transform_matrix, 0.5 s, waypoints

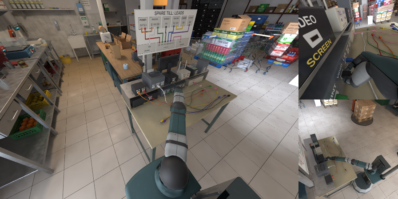R 718 -569 54, 77 7 -63, -9 -97 -21, 0, tips 8 35 123, 17 64 126, 6 38 71. Base. Head -28 42. Camera 11 133 766, 66 -35 -67, -47 -88 0
matrix: 0.627 -0.087 0.775 0.718 -0.221 -0.973 0.070 -0.569 0.747 -0.215 -0.629 0.054; gripper: 0.000; thumb: 0.008 0.035 0.123; index: 0.017 0.064 0.126; middle: 0.006 0.038 0.071
base: 0.000 0.000 0.000
head: -0.490 0.734

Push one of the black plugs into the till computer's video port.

matrix: 0.626 -0.084 0.775 0.712 -0.216 -0.974 0.069 -0.572 0.749 -0.211 -0.628 0.054; thumb: 0.018 0.059 0.114; index: 0.020 0.036 0.114; middle: 0.006 0.038 0.070
base: 0.000 0.000 0.003
